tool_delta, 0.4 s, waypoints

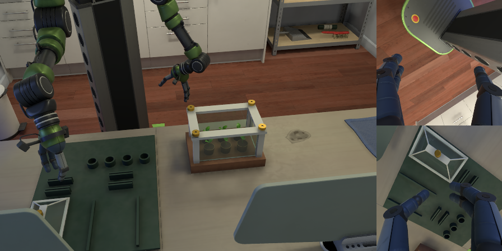R -394 700 673, -13 98 -12, -70 0 72, 36, tips 0 -27 146, 12 27 147, -12 26 146. L -98 936 1428, -31 94 13, -86 -34 38, 126, tips 0 75 145, 12 -74 147, -12 -74 147. Base. Camera 1640, -2 63 78, 100 3 0

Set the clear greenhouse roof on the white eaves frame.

R585507517497504517499t500500500i500500500m500501500 L500500500 B500500500
